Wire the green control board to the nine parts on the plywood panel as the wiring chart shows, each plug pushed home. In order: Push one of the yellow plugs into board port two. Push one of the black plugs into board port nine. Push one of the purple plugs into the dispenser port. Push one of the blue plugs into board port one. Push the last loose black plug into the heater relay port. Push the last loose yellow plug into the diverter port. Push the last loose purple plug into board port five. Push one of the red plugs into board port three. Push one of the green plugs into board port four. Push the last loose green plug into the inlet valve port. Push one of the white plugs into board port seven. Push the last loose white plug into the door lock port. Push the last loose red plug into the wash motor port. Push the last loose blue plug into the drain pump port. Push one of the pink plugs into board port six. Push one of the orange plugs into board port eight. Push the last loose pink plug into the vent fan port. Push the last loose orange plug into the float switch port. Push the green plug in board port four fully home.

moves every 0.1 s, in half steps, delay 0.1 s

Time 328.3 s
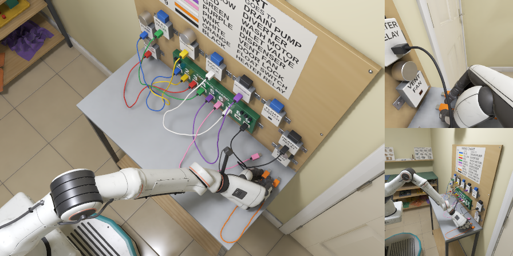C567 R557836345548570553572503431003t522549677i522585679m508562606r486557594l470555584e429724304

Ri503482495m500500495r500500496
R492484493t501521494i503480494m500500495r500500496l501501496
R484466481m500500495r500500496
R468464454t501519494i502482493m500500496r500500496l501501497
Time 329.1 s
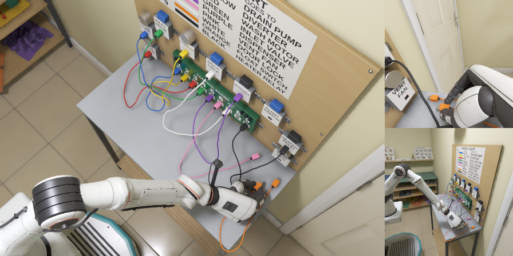C567 R547831332549570552572502430001t521551677i522584679m509562594r486558584l470558576e422713296

R408470444m500501497
R407458476m500501497r500502498l500501498
R410448507499500502500
R412440529
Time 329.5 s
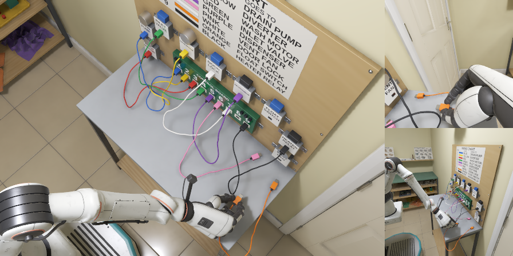C567 R525823321550570552571502429001t521551677i522584679m509563590r486559580l469559573e404699290

R413438540499500502500m500501499r499502499
R418442548499500502500
R421444556499500502500
R427450569
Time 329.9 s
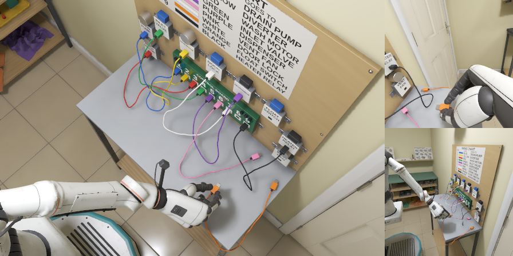C567 R507810330550570550570502428002t521551677i522584679m509564589r485561579l469560572e384691288

R434456580
R441462591
R449466596
R480482599
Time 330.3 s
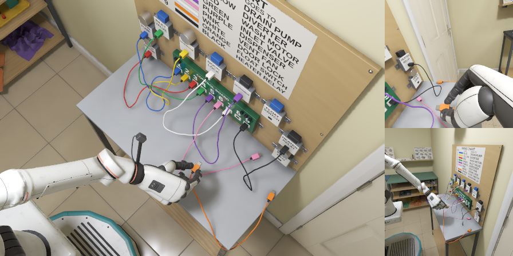C567 R494802344550570550569502428002t520551677i522584679m509564589r485561579l469560572e376690287

R516502600
R549520591
R568530581
R580532566
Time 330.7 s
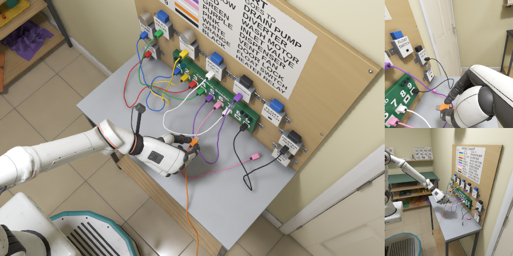C567 R496801365550571550569502428002t520551677i522584679m509564589r485561579l469560572e383693297

R589532554
R590528540
R587524530501500498500
R567512527
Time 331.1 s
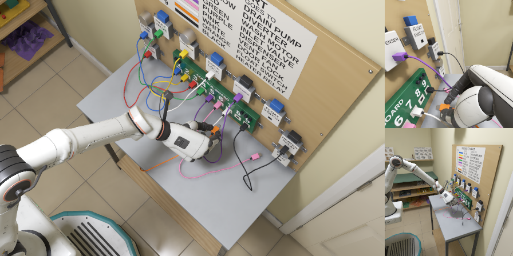C567 R517810379549571550570502429002t520551677i522584679m509564589r485561579l469560572e402705313

R545502523
R522496515
Rt503519494i503481493
Rt503518494i503482494
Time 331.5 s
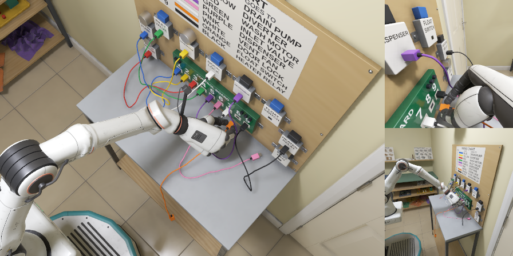C567 R526811383549571550570502429002t520551677i522584679m509564589r485561579l469560572e406709315

Rt502512497i502488497
Rt502511497i502489497
hold
hold
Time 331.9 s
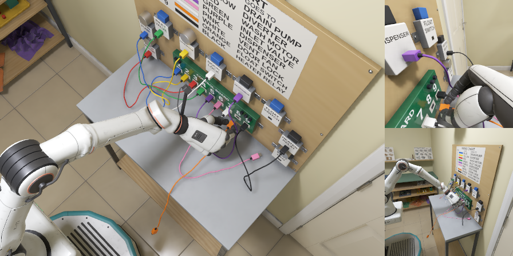C567 R526811383549571550570502429002t520551677i522585679m509564589r485561579l469560572e406709315

R500498500
hold
hold
hold
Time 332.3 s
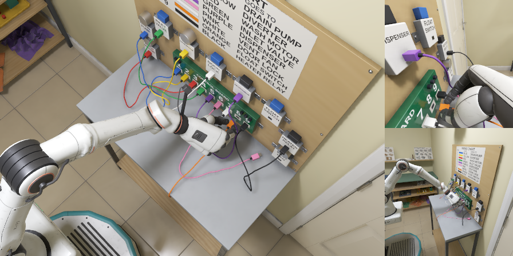C567 R526811384549571550570502429002t520551677i522585679m509564589r485561579l469560572e406709315

hold
hold
hold
hold
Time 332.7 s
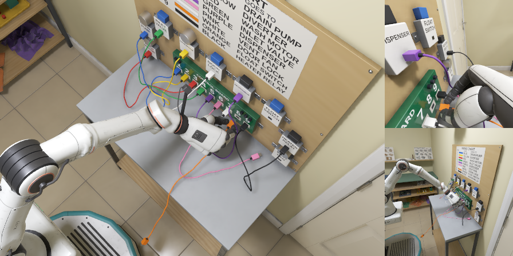C567 R526811384549571550570502429002t520551677i522585679m509564589r485561579l469560572e406709315

hold
hold
hold
hold
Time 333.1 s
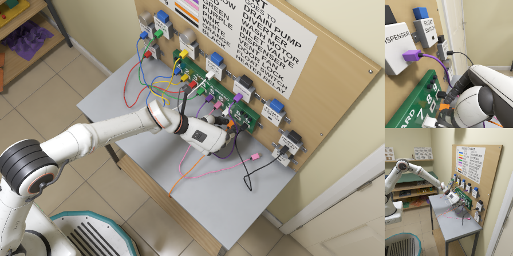C567 R526811384549571550570502429002t520551677i522585679m509564589r485561579l469560572e406709315

hold
hold
hold
hold
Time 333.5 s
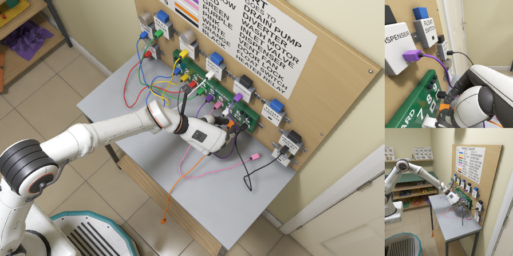C567 R526811384549571550570502429002t520551677i522585679m509564589r485561579l469560572e406709315

hold
hold
hold
hold
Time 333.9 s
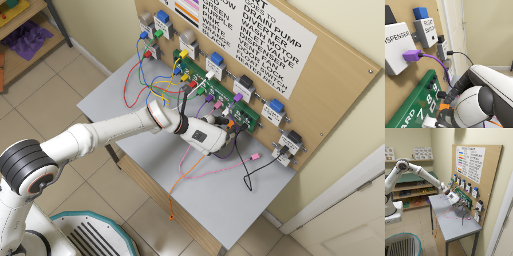C567 R526811384549571550570502429002t520551677i522585679m509564589r485561579l469560572e406709315

hold
hold
hold
hold
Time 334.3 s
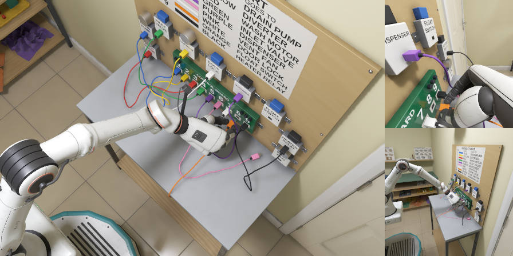C567 R526811384549571550570502429002t520551677i522585679m509564589r485561579l469560572e406709315

hold
hold
hold
hold
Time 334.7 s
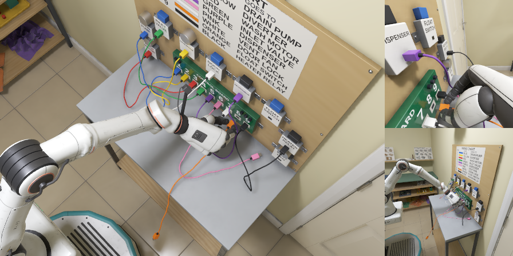C567 R526811384549571550570502429002t520551677i522585679m509564589r485561579l469560572e406709315

hold
hold
hold
hold
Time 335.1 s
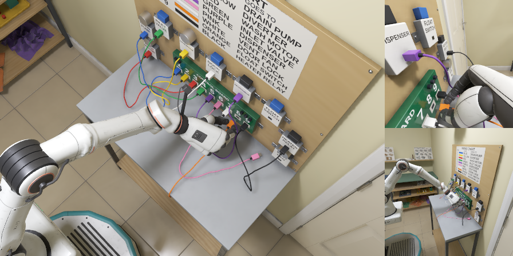C567 R526811384549571550570502429002t520551677i522585679m509564589r485561579l469560572e406709315

hold
hold
hold
hold
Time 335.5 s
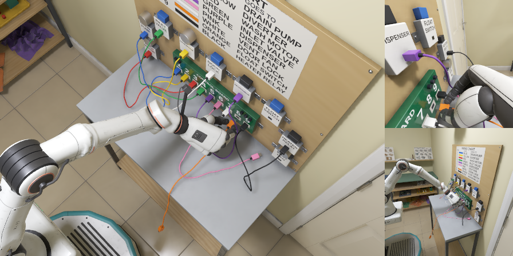C567 R526811384549571550570502429002t520551677i522585679m509564589r485561579l469560572e406709315

hold
hold
hold
hold
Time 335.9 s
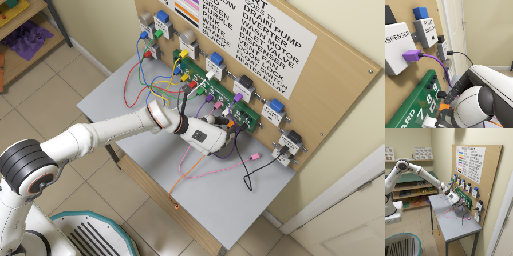C567 R526811384549571550570502429002t520551677i522585679m509564589r485561579l469560572e406709315

hold
hold
hold
hold
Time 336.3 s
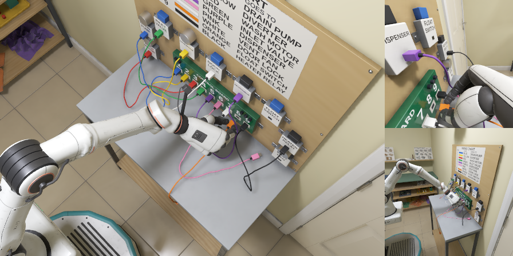C567 R526811384549571550570502429002t520551677i522585679m509564589r485561579l469560572e406709315

hold
hold
hold
hold
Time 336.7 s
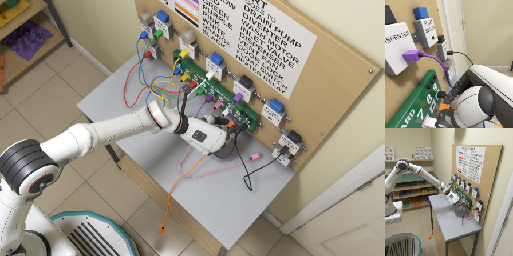C567 R526811384549571550570502429002t520551677i522585679m509564589r485561579l469560572e406709315

hold
hold
hold
hold
